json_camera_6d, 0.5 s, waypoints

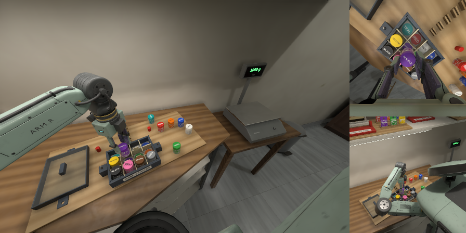R -215 112 468, 0 77 64, 28 -62 74, 37. Base. Camera 1354, 0 -77 -64
{"arm": {"position": [-0.215, 0.112, 0.468], "rotation": [-0.960, -0.179, 0.215, 0.280, -0.616, 0.737], "gripper": 0.037}, "base": [0.000, 0.000, 0.000]}

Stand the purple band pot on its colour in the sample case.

{"arm": {"position": [-0.217, 0.120, 0.474], "rotation": [-0.960, -0.180, 0.213, 0.279, -0.612, 0.740], "gripper": 0.034}, "base": [0.000, 0.000, 0.000]}
